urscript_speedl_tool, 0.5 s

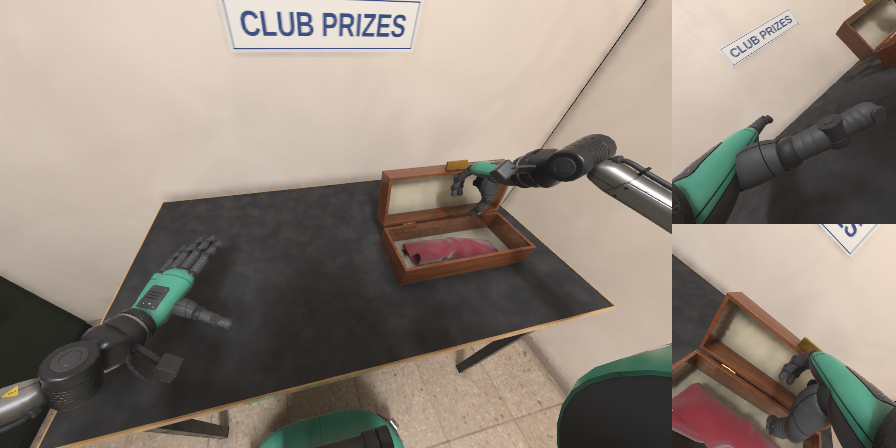R 325 338 429, -3 99 12, -22 -12 97, 52, tips 15 13 124, 23 80 125, 7 80 125, -10 40 66, -22 39 60. L -271 454 251, 10 85 51, -15 52 -84, 96, tips 123 -8 35, 27 -143 96, 5 -153 102, -18 -145 97, -40 -123 85. Base. Camera 517, 2 70 71, 100 -2 0

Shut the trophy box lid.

speedl(in_tool([-0.021, 0.128, -0.146, 0.11, 0.00, 0.00]), a=5) # right
rq_move(117) # right
set_thumb([0.000, 0.000, 0.000]) # right
set_index([0.000, 0.000, 0.000]) # right
set_middle([0.000, 0.000, 0.000]) # right
set_ring([0.000, 0.000, 0.000]) # right
set_little([0.000, 0.000, 0.000]) # right
speedl(in_tool([0.000, 0.000, 0.000, 0.00, 0.00, 0.00]), a=5) # left
rq_move(0) # left
set_thumb([0.000, 0.000, 0.000]) # left
set_index([0.000, 0.000, 0.000]) # left
set_middle([0.000, 0.000, 0.000]) # left
set_ring([0.000, 0.000, 0.000]) # left
set_little([0.000, 0.000, 0.000]) # left
set_base([0.000, 0.000, 0.000])
